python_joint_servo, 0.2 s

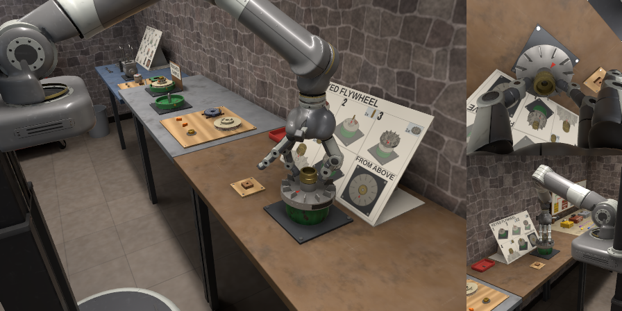R joints -4 65 -51 84 38 68 154, 615 -296 139, 0 0 -100, -57 82 0, 48, tips 0 -37 176, 30 117 164, 0 34 178, -30 117 164. Torso joints 902. Base. Camera 135 -928 606, 35 81 -47, 90 -43 -6
arm.servo_j([-0.063, 1.142, -0.886, 1.471, 0.655, 1.188, 2.696])
arm.gripper.move(0.048)
arm.move_thumb(0.000, -0.037, 0.176)
arm.move_index(0.030, 0.117, 0.164)
arm.move_middle(0.000, 0.034, 0.178)
arm.move_ring(-0.030, 0.117, 0.164)
torso.move(0.902)
base.move(0.000, 0.000, 0.000)

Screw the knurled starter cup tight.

arm.move_index(0.030, 0.122, 0.159)
arm.move_middle(0.000, 0.035, 0.178)
arm.move_ring(-0.030, 0.124, 0.158)
